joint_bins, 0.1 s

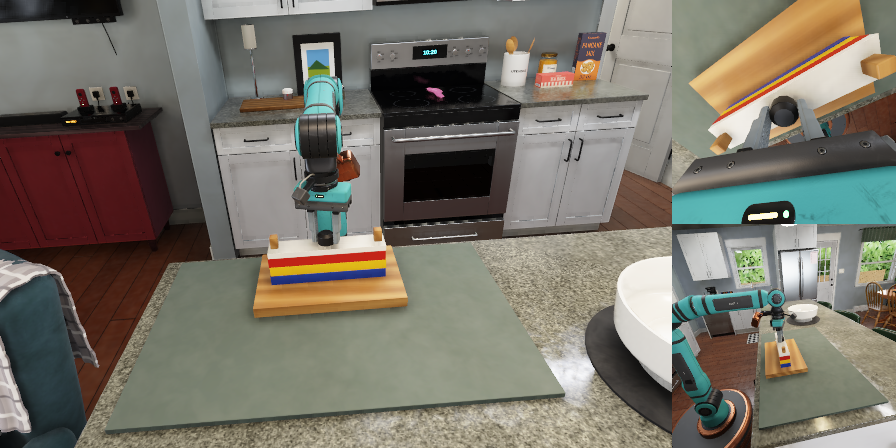R joints -15 -6 96 0 90 -165, 574 141 138, 0 0 -100, 2 -100 0, 36. Base. Camera 1345 391 610, -84 -25 -48, -25 97 -5

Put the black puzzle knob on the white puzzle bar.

128 128 128 128 128 172 73 128 128 128
